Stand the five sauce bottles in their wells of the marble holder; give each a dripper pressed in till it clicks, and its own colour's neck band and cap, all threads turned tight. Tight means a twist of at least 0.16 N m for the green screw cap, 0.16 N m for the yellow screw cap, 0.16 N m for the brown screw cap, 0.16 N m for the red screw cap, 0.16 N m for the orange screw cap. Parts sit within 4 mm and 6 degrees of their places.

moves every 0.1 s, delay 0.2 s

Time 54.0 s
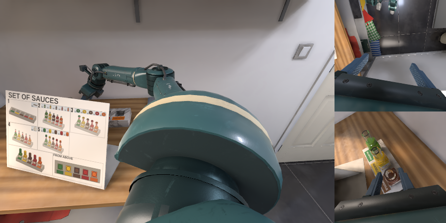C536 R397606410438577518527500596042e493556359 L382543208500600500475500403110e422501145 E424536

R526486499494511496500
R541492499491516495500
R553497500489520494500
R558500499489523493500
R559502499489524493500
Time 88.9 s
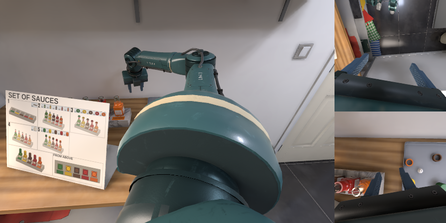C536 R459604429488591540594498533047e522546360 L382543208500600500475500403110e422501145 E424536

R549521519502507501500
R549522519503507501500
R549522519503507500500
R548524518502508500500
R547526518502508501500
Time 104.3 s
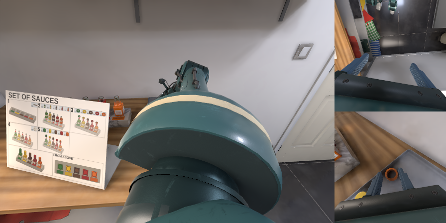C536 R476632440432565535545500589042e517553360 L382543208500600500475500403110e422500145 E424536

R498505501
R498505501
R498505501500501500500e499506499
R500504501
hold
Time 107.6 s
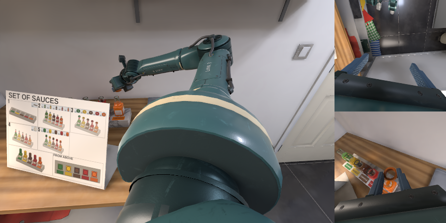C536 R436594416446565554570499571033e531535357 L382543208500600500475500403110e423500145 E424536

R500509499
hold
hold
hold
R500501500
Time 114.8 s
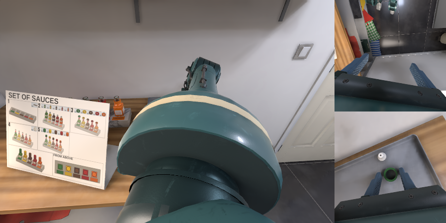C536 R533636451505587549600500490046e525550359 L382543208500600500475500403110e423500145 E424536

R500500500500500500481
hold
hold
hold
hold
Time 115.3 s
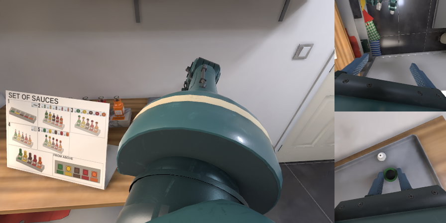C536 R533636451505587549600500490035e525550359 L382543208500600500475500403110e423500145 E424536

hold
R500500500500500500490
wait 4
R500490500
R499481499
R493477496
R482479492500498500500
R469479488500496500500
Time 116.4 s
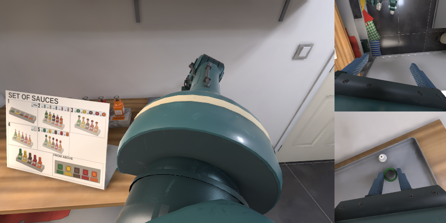C536 R533632451506587549600499490035e528547358 L382543208500600500475500403110e423500145 E424536

R460478483500495500500
R453478481500494500500
R451479481500494500500
R451482480500494501500
R452482480500495501500
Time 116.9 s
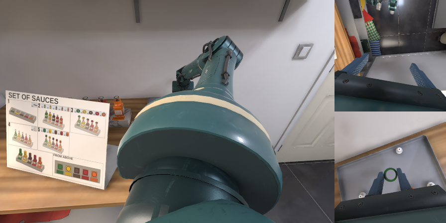C536 R517621444503587550600499496035e535535355 L382543208500600500475500403110e423500145 E424536

R452482479500495500500
R452482480500495500500
R452483480499495500500
R451483480499495500500
R452483480500494500500
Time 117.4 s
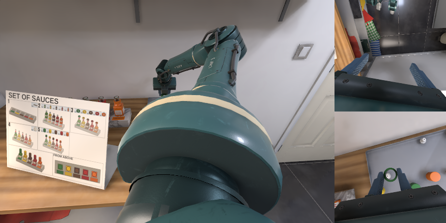C536 R492611434498586550600499506035e535530354 L382543208500600500475500403110e423500145 E424536

R451482480500494501500e493513505
R452482480500495501500
R451482480500495500500
R452483480500495500500
R454483480499495500500
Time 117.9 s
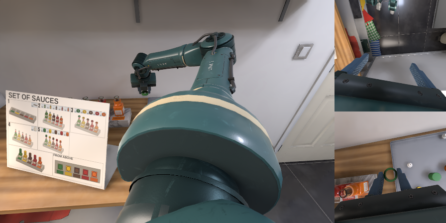C536 R467602423492587549599500516035e532534357 L382543208500600500475500403110e423500145 E424536

R460485482500495500500
R468488486500496500500
R481494493
R493498498
hold
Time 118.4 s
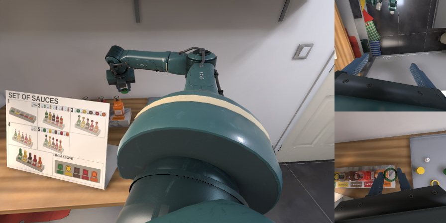C536 R445594414488587549597499524035e521546360 L382543208500600500475500403110e423500145 E424536

hold
B502501500
B510503500
B520507500
B532511500
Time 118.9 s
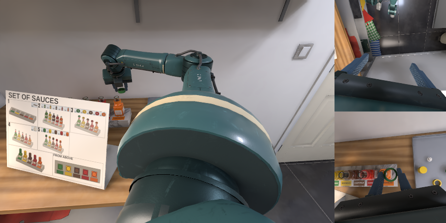C536 R443593413488587548597500525035e520547360 L382543208500600500475500403110e422500145 E424536

B542514500
B550516500
B557519500
B562521500
B565522500
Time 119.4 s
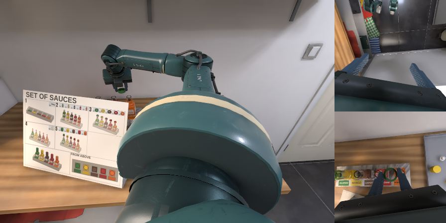C536 R443593413488587548597500525035e520547360 L382543208500600500475500403110e422500145 E424536

B565522501
B565521501
B562520500
B557519500
B551517500
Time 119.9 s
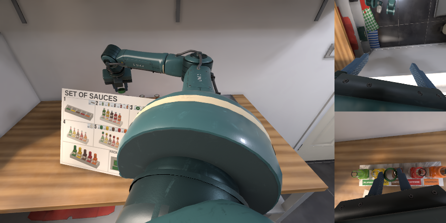C536 R443593413488587548597500525035e520547360 L382543208500600500475500403110e422500145 E424536

B543515500
B533511500
B523508500
B512504500
hold
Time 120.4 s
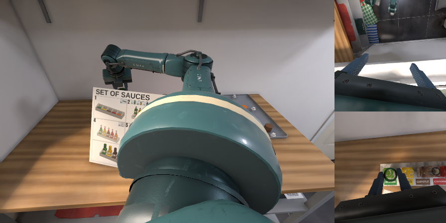C536 R443593413488587548597499524035e521547360 L382543208500600500475500403110e423500145 E424536

hold
hold
hold
hold
hold
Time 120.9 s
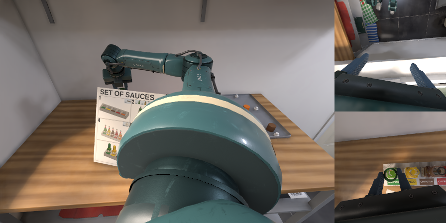C536 R443593413488587548597500525035e520547360 L382543208500600500475500403110e422500145 E424536

hold
R500502502
R500505505
R501510504
R501513501
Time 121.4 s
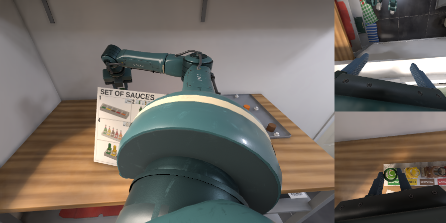C536 R443594414488587548597500525035e520547360 L382543208500600500475500403110e423500145 E424536

R500510500
hold
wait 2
R500501500
R499503500
R498505500
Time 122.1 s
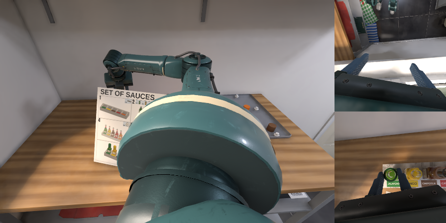C536 R443598415488587548597500525035e520548360 L382543208500600500475500403110e423500145 E424536

R499506500
R500506501
R500506501
R500506500
R500506500
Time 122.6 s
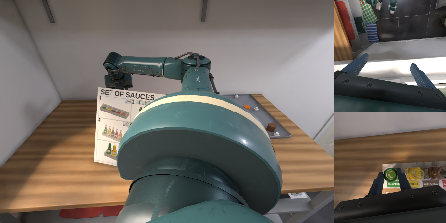C536 R443600415488587548597500525035e519549360 L382543208500600500475500403110e423500145 E424536

R500505500
R500505500
R500506500
R500506500
R500506500
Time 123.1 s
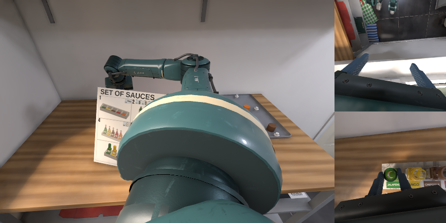C536 R443603415488587548597500525035e519549360 L382543208500600500475500403110e423500145 E424536

R500506500
R500506500
R500506500
R500506500
R500506500
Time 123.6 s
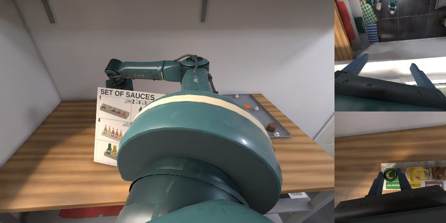C536 R443606415488587548597500524035e519550360 L382543208500600500475500403110e423500145 E424536

R500505500
hold
hold
hold
R500501500
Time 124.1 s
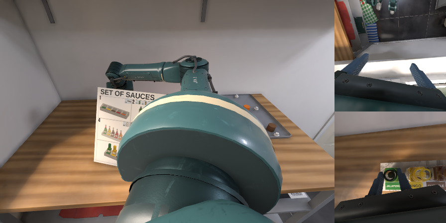C536 R443608415488587549597500524035e518550361 L382543208500600500475500403110e423500145 E424536

R500501500500500500512
hold
R500500500
hold
R500497499
R500489499
R501479500
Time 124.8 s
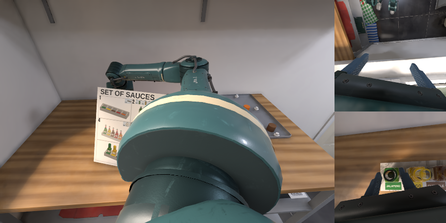C536 R443608415488587549597500524047e518550360 L382543208500600500475500403110e423500145 E424536

R504471499499502500500
R510470497499505500500
R523477493499507500500
R537489489499509500500
R548501485498510501500
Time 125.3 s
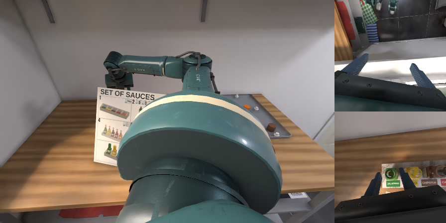C536 R445598414489587548598500521047e520547360 L382543208500600500475500403110e423500145 E424536

R554509483498511501500
R555513483497512500500e531464481
R555516483497512500500e528471480
R555516483498512501500
R555516483498512500500
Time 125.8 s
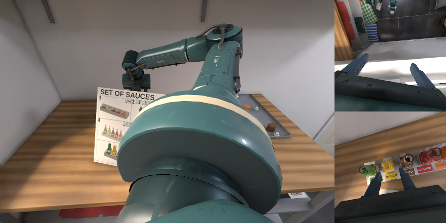C536 R469598407498588547600501503047e536527353 L382543208500600500475500403110e422500145 E424536

R556516484497512500500
R556517486497512500500
R557517490498512500500
R557516493498512500500
R557516497498512501500
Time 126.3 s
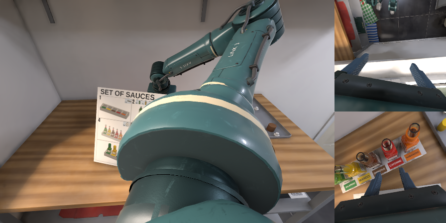C536 R498606398506590543598502481047e548515342 L382543208500600500475500403110e423500145 E424536

R558516501498513501500
R558516505498512500500e510501492
R557516508497512500500e509506496
R556516510497512500500
R556516510498512500500
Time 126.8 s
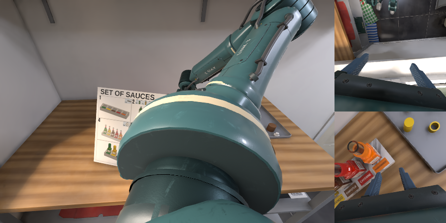C536 R528615397514591538592502460047e554512336 L382543208500600500475500403110e423500145 E424536

R556516510498512500500
R556515511498512500500
R557515511498512500500e511522501
R556515510498512500500e513527500
R549514509499511501500
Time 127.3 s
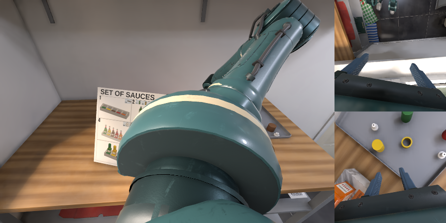C536 R557623402521593530581501441047e557517336 L382543208500600500475500403110e423500145 E424536

R540511507499509500500
R524506504
hold
hold
hold
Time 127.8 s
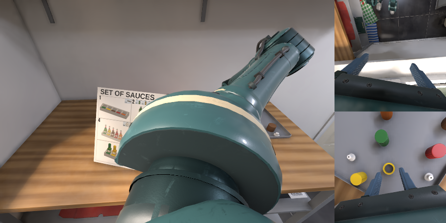C536 R579630406525594524570500428047e562529336 L382543208500600500475500403110e422500145 E424536

R502503504
R505506508
R504509508
R503510506
R501511504
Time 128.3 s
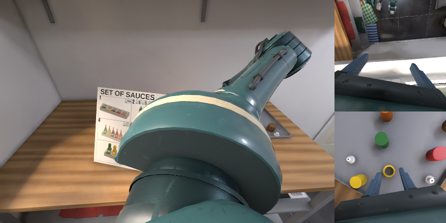C536 R580631408525594524570499428047e561531337 L382543208500600500475500403110e423500145 E424536

R501510501
R500507500
hold
hold
R500500500500501500481
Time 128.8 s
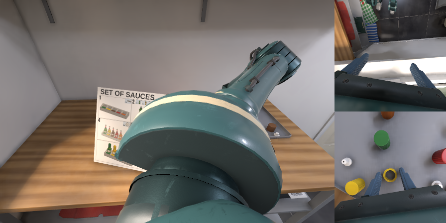C536 R581636410525594524570499429047e560536339 L382543208500600500475500403110e423500145 E424536

hold
R500501500500500500500
hold
hold
hold
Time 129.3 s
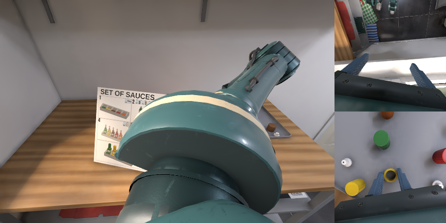C536 R581636410525594524570500428035e560536340 L382543208500600500475500403110e423500145 E424536

R499490500500500500490
R497479499500499500500
R488475497500496500500
R475478494500493500500e502477491
R461480492500489500500
R451480490500487500500
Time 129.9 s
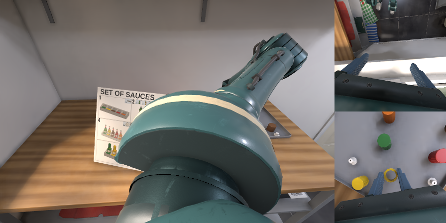C536 R579629409525594524571500430035e561530338 L382543208500600500475500403110e423500145 E424536

R445481488500486501500
R444483487499486501500e493478495
R443484487499486500500e494482496
R444484488500486500500
R442483490500486500500
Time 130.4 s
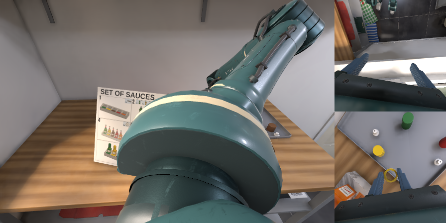C536 R554619404519594529585500447035e558516334 L382543208500600500475500403110e423500145 E424536

R443483492500486501500
R443483496500487501500
R443483501500487500500e492503509
R443484506499486500500
R443484510499486500500
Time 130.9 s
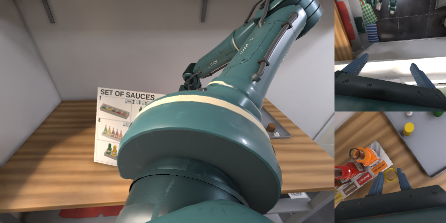C536 R525610399511594533595500470035e553510335 L382543208500600500475500403110e423500145 E424536

R444483514500486501500
R444483517500486501500
R446483518500486500500
R446484518500487500500
R446484519501487500500e476528523
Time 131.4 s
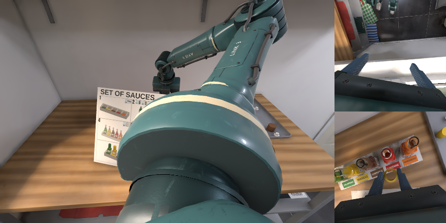C536 R496601405502594534600500495035e546516344 L382543208500600500475500403110e423500145 E424536

R446486519501486501500e475533522
R452492517500488501500
R462499514500490500500
R477507508501494500500
R490512503501497500500
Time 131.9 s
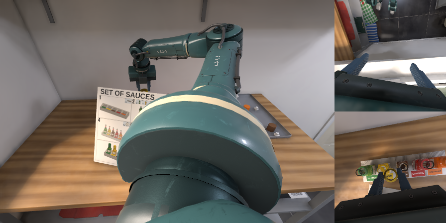C536 R468594414494594533598500518035e533530355 L382543208500600500475500403110e423500145 E424536

R498509501
hold
hold
hold
R500502500
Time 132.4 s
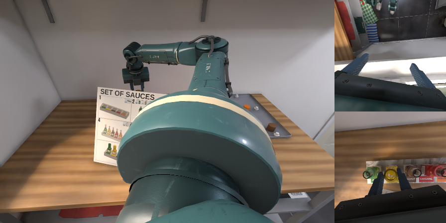C536 R462597417492594533597499524035e529536358 L382543208500600500475500403110e423500145 E424536

R499504499
R499506499
R499506499
R500506500
R500505500
R500505500
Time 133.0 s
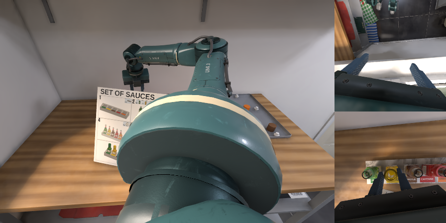C536 R462599416492594533597499524035e528536358 L382543208500600500475500403110e423500145 E424536

R500506500
R500506500
R500506500
R500506500
R500506500
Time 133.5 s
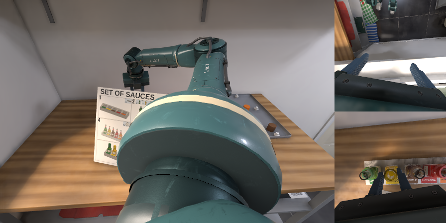C536 R462602416492594533597500524035e528537358 L382543208500600500475500403110e423500145 E424536

R500506500
R500506500
R500505500
R500505500
R500505500
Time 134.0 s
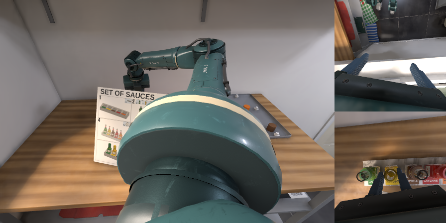C536 R462605416492594533597499524035e528538358 L382543208500600500475500403110e423500145 E424536

R500506500
R500505500
hold
hold
hold
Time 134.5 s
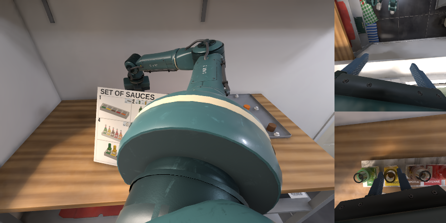C536 R462608416492594533597500524035e527538358 L382543208500600500475500403110e423500145 E424536

R500501500
R500501500500500500512
hold
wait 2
R500497500
R500489500
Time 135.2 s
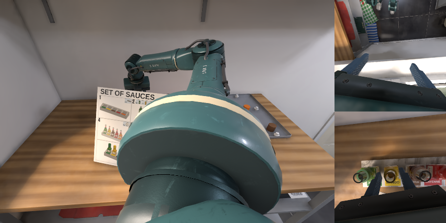C536 R462608416492594533597500524047e527538358 L382543208500600500475500403110e423500145 E424536

R500478500
R501465500500502500500
R504457501501504500481
R512453503501506500500
R522456504502507500500
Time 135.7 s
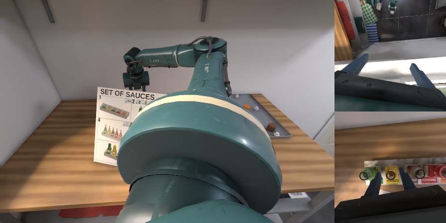C536 R462600416492594533597500523047e528536358 L382543208500600500475500403110e423500145 E424536

R535466506502507500500
R546479508502507499500e525478485
R553493510502508499500e526480483
R556504511502508500500
R557509511502508500500
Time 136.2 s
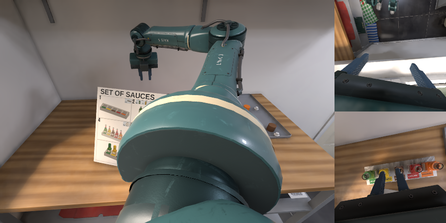C536 R475581419497593537599499512028e537526353 L382543208500600500475500403110e423500145 E424536

R557510510502508500500
R557510510502508499500
R558511510502508499500
R557511510502508500500
R557510510502508500500e515504490
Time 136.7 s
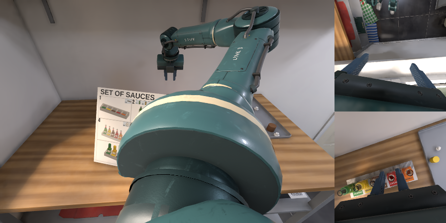C536 R505585424503591541600498497028e548519344 L382543208500600500475500403110e423500145 E424536

R557510511502508499500
R558510511502508499500
R557510510502508499500
R558511509502508500500
R556515509502508500500
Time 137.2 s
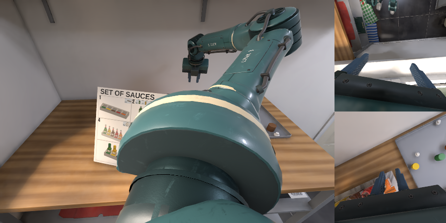C536 R534590430509590543599498483028e556520339 L382543208500600500475500403110e423500145 E424536

R553521509502508499500e507520502
R546531509502508499500
R538540507502508499500
R526549505502508500500
R516552503502508500500
